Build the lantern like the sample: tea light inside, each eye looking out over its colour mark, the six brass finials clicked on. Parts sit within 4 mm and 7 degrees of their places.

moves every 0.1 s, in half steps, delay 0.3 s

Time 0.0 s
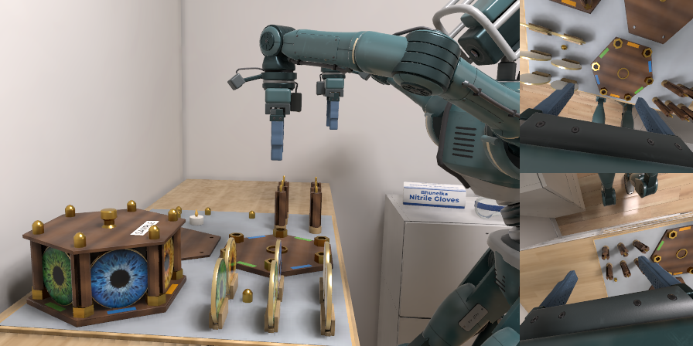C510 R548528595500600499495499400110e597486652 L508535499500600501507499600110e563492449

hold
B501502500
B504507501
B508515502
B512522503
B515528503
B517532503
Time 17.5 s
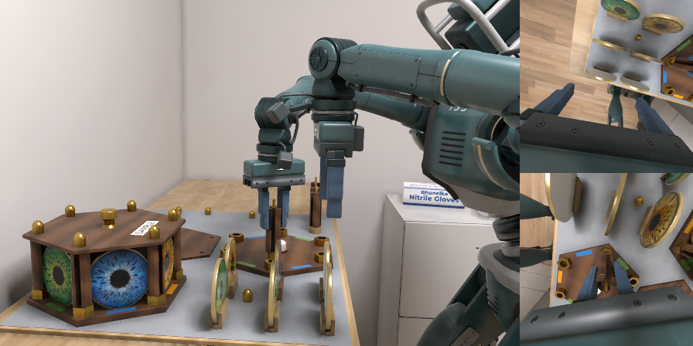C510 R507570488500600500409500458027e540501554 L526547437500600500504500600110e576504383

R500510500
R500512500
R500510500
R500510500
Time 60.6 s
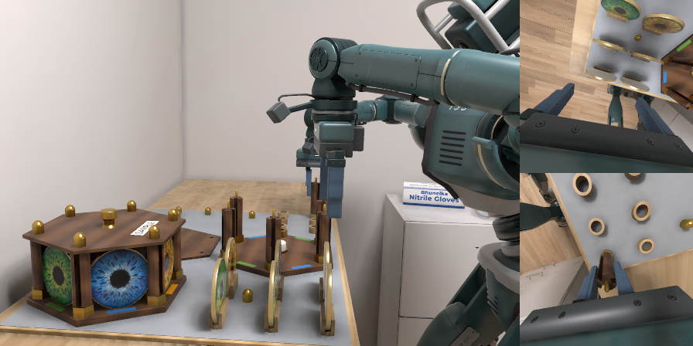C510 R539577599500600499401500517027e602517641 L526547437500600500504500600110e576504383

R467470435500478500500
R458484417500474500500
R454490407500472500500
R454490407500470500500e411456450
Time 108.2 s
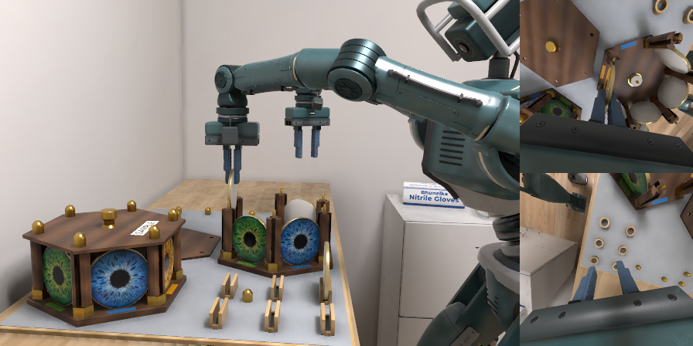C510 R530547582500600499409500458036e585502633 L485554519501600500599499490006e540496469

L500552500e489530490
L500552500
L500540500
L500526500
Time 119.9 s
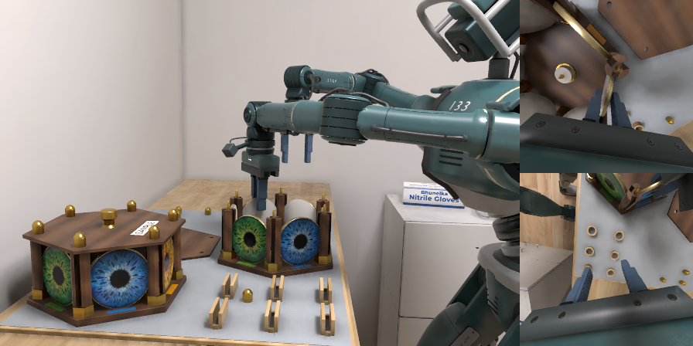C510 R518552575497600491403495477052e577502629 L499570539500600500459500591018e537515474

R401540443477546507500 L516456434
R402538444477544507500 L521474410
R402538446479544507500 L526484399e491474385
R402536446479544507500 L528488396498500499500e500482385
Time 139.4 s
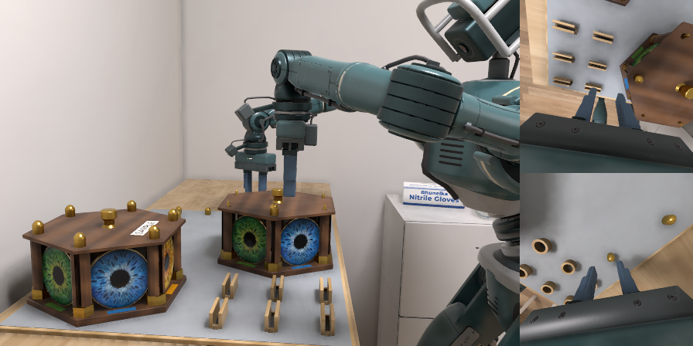C510 R494580597500600500419500558036e564508621 L515548466500600500510500600036e551507402

L536494402
L527496424
L520500450
L509500476
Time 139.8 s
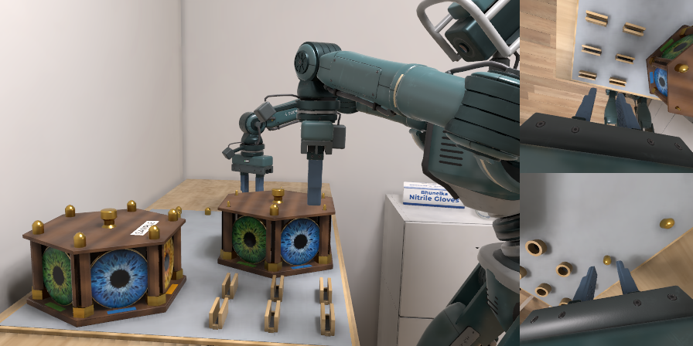C510 R494581597499600500418500558036e563508621 L523547444500600501510499599036e567510386

hold
L498500499498500499500
hold
R500502500 L500500500
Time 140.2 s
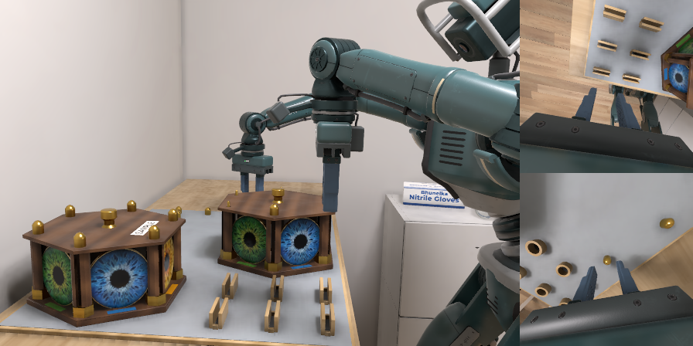C510 R494581597499600500418500558036e563508621 L526547437500600501510499599036e573511382

R501514503
R500526504
R500538504
R499542502
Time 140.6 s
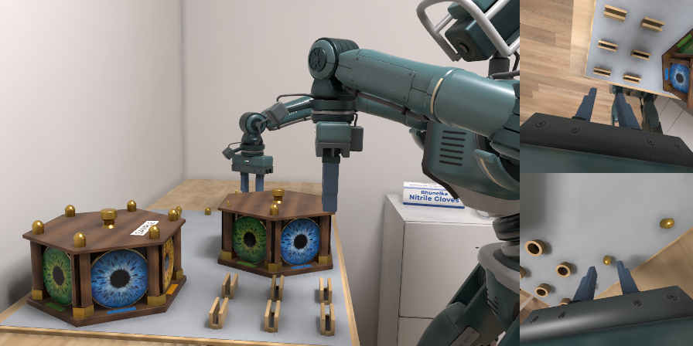C510 R494582598499600500418500558036e563508621 L526547437501600500510500599036e573511382

R500538500
R500532500
R500518500
hold
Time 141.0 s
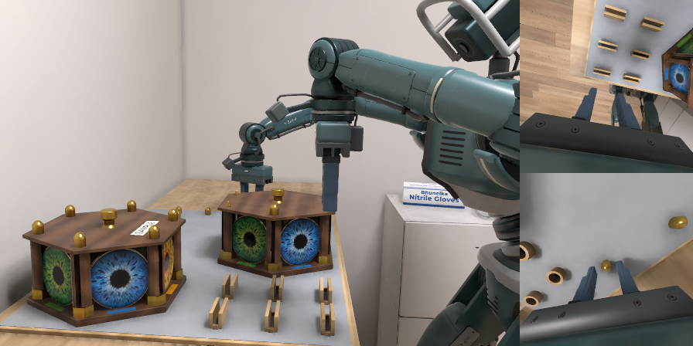C510 R494590598499600500418500558036e562512621 L526547437501600500510500599036e573511382

hold
R500500500499500502464
hold
R500500500500500500500
R500498500
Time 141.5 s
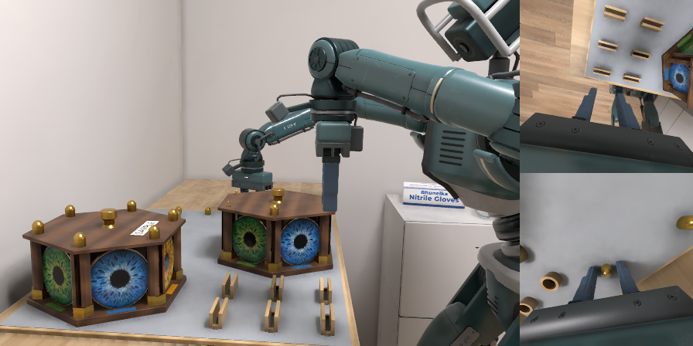C510 R493592598499600500418500558036e562513620 L526547437501600500510500599036e573511382

hold
hold
hold
hold
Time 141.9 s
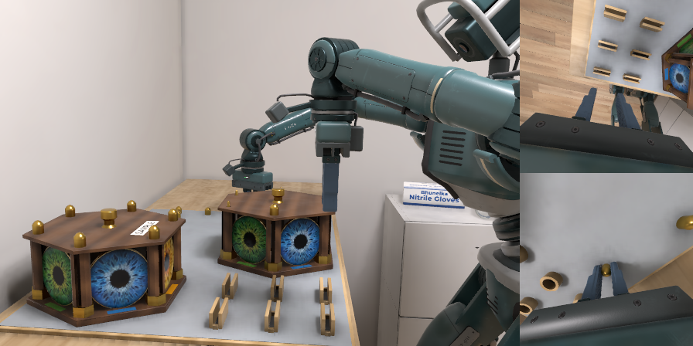C510 R494592598499600500418499558017e562513621 L526547437501600500510500599036e573511382

R500482500
R500460500
R500430500
R500408500
R502396496e513454500
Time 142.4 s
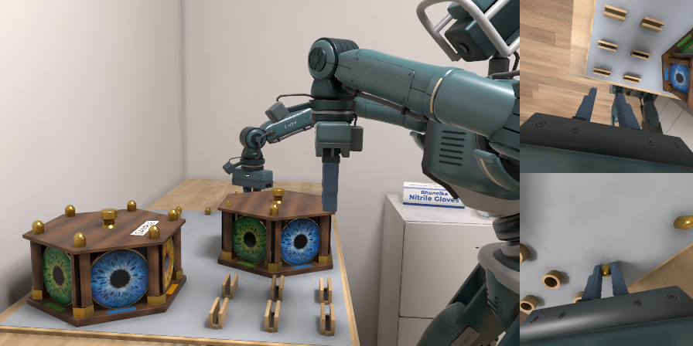C510 R493590598499600500418499558017e562512621 L526547437501600500510500599036e573511382

R506400487
R514412462
R524430436
R533456414
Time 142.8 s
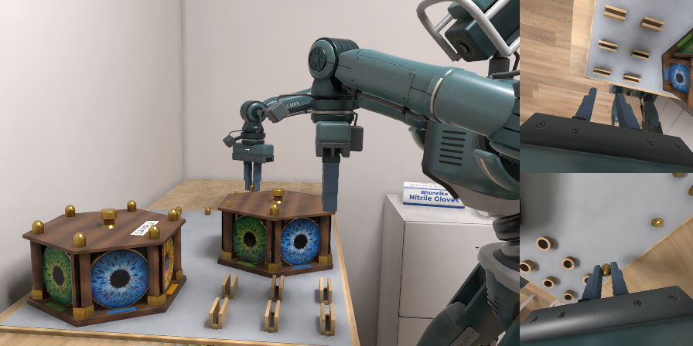C510 R494570598499600499418499558017e565505622 L526547437501600500510500599036e573511382

R537478400
R539492397
R539494397e483476472
R539494395e479474465
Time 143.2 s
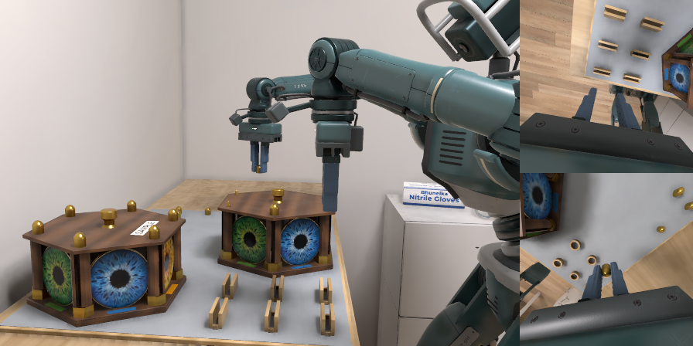C510 R500558583499600500418499558017e566498620 L526547437501600500510500599036e573511382

R539494395e476476462
R539494395e472478456
R539494395e471478450
R539494395e471478446
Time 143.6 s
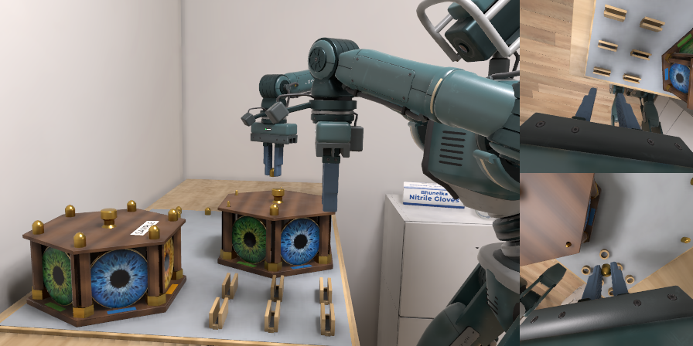C510 R509556560499600500418499558017e563493615 L526547437501600500510500599036e573511383

R539494395e470478439
R539494397e472480433
R539494395e474480425
R540494393
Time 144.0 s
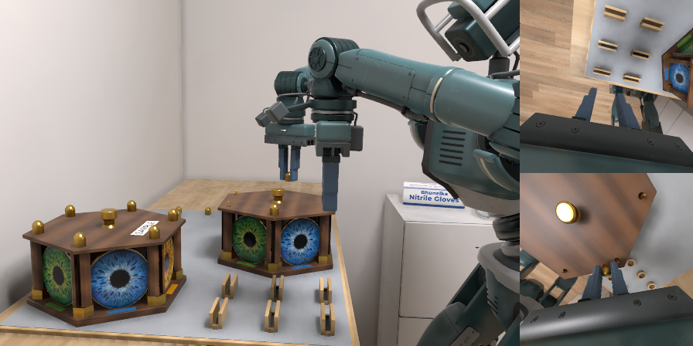C510 R519555535500600500418500558017e555487600 L526547437501600500510500599036e573511382

R539492395
R537496400
R534502410
R524518441
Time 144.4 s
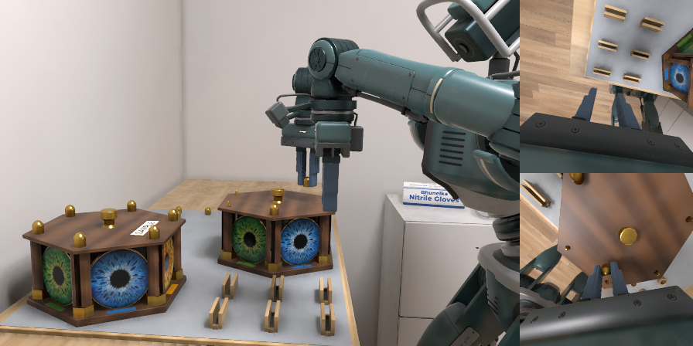C510 R526554515500600500418500558017e551484588 L526547437501600500510500599036e573512383

R510528474
R502522496
hold
hold
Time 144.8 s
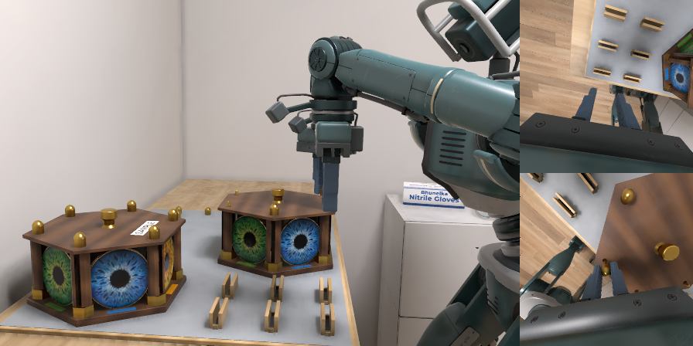C510 R533556500500600500418500558017e548483572 L526547437500600500510500599036e573511383

hold
R499502502
R498506499
R500510500
R500512500
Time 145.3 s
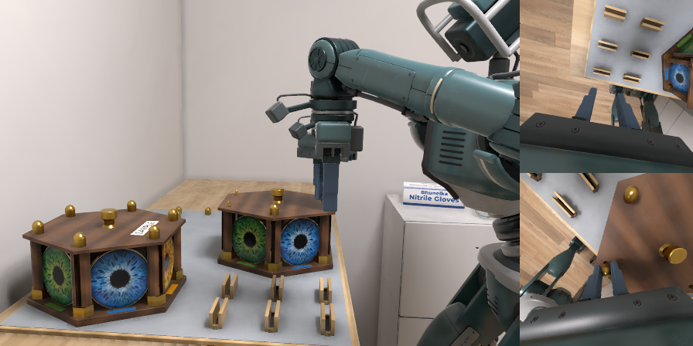C510 R533558500500600499418500558017e547484572 L526547437501600500510500599036e573511382

R500510500
R500510500
R500508500
hold
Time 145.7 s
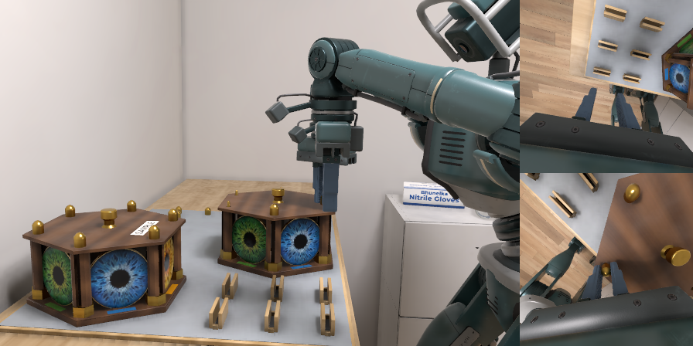C510 R533560500500600500418500558017e547485572 L526547437501600500510500599036e573511382

hold
hold
R500504500
R500508500
R502510501
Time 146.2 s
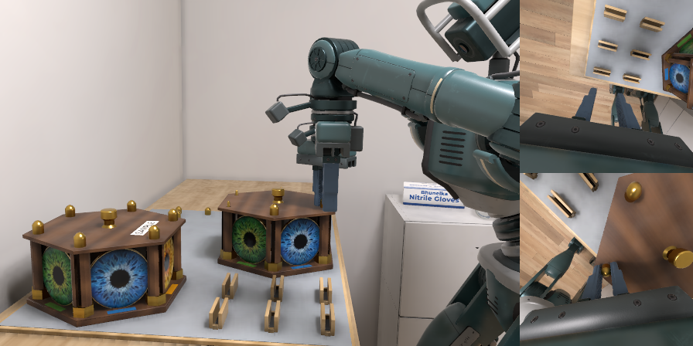C510 R533561500500600500418500558017e546486571 L526547437501600500510500599036e573511382

R502510501
R500514500
R500518500501500498500
R500522500e498502495
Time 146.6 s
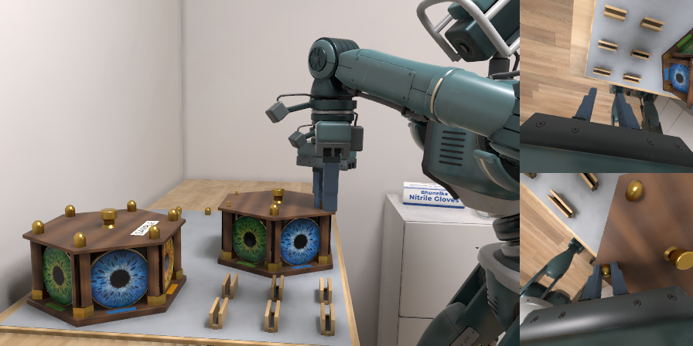C510 R533562500500600499418500558017e546486571 L526547437500600500510500599036e573511382

R502524501
R500500500
hold
hold
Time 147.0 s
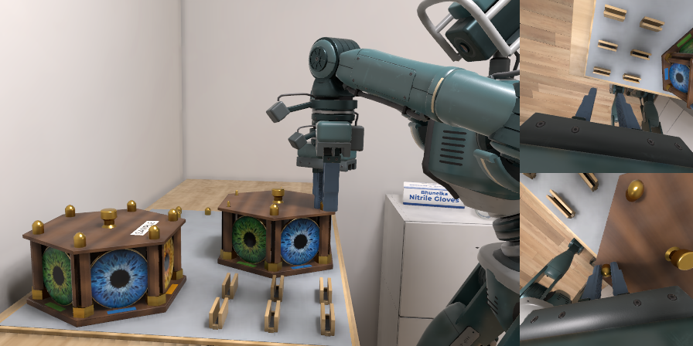C510 R533563499500600499419500558017e546486571 L526547437500600500510500599036e573511382

hold
hold
hold
R502496501
